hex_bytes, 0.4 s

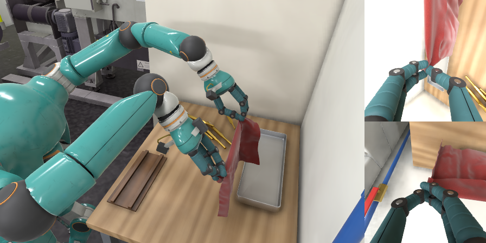R 85 458 418, 62 75 -25, 19 17 97, 0, tips 0 5 141, 12 -2 146, -12 -5 144. L 175 462 645, 62 75 -26, -69 67 29, 0, tips 0 8 145, 12 -2 145, -12 -2 146. Base. Camera 1583, 1 60 80, 100 -1 0

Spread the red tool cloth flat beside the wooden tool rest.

8D28409A17FF81B7FEFFF8008008008008008008008008008018E398B7E2800802FFC800800800800800800800800800800800800
